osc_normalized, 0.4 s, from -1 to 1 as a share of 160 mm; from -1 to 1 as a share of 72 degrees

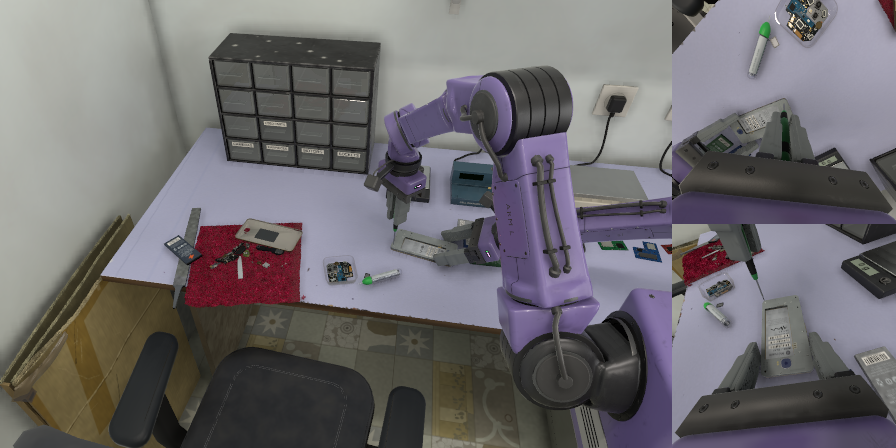R 487 330 20, 18 81 -56, 98 -22 0, 68. L 484 443 100, 0 0 -100, 73 69 0, 13. Camera -282 448 756, 73 12 -67, 16 -99 0

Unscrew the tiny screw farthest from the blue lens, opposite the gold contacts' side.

[0.000, 0.000, 0.000, 0.000, 0.000, 0.000, -0.26, 0.000, 0.001, -0.002, -0.001, 0.002, -0.712, 1.00]
